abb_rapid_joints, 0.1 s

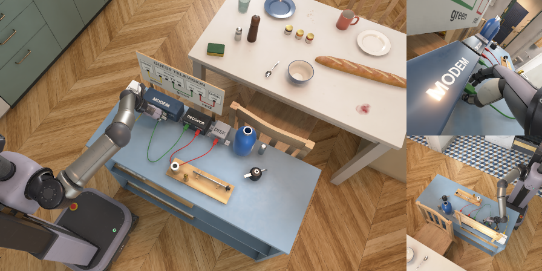R joints 105 21 42 74 78 80 -27, 604 -222 40, 28 -10 -95, -5 -99 9, 27, tips 12 19 104, 20 59 106, 5 59 106, -8 34 54. Torso joints 725. Base. Camera 56 -713 1352, 38 19 -91, 46 -89 1
MoveAbsJ [105.3,20.8,42.2,74.4,78.0,80.0,-27.2], vmax, fine, tool0;
g_MoveTo 27.1;
Set_thumb [11.8,19.2,104.5];
Set_index [20.0,58.7,105.7];
Set_middle [5.4,59.0,105.7];
Set_ring [-8.4,33.6,53.8];
Set_torso [724.9];
Set_base [0.0,0.0,0.0];

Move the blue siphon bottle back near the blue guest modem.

MoveAbsJ [106.6,21.5,42.2,76.3,77.9,80.3,-26.7], vmax, fine, tool0;
g_MoveTo 26.1;
Set_thumb [12.4,19.7,104.5];
Set_index [20.5,58.4,105.7];
Set_middle [5.0,58.7,105.7];
Set_ring [-8.4,33.9,55.0];
Set_base [0.2,0.1,0.0];
